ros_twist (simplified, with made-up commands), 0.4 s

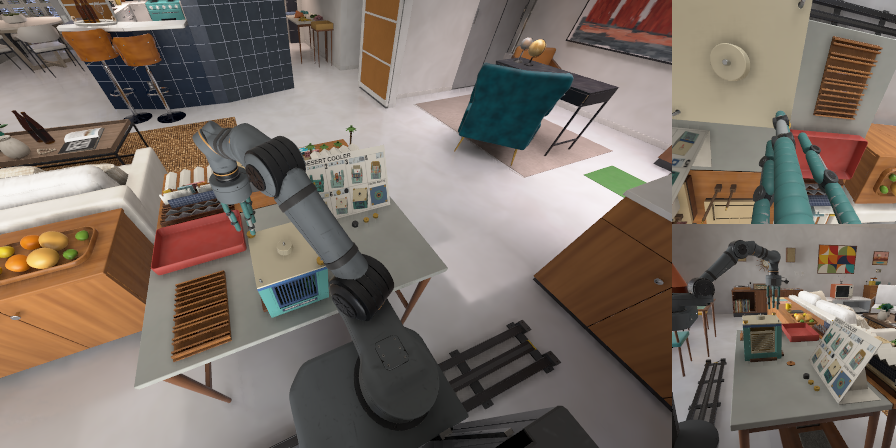R 615 209 281, -1 1 -100, -77 64 1, 46. Base. Camera 13 139 874, 62 -25 -74, -37 -93 0

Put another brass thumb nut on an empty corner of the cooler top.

twist: {linear: {x: 0.000, y: 0.000, z: 0.000}, angular: {x: 0.00, y: 0.00, z: 0.00}}
gripper: {position: 0.046}
cmd_vel: {linear: {x: 0.000, y: -0.070}, angular: {z: 0.000}}
